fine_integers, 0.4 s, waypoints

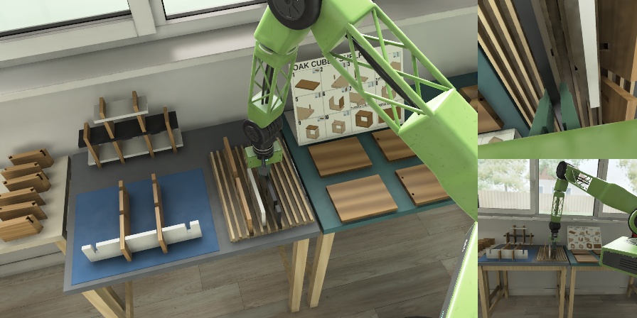R 768 -128 50, 0 0 -100, 69 73 0, 12. Base. Camera 340 558 1099, 39 -51 -76, -84 -54 -7
76830,-12834,5004,11632,29168,23,1151,0,0,0

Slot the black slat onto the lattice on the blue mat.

77317,-12164,14700,12129,28939,32,96,8,0,2
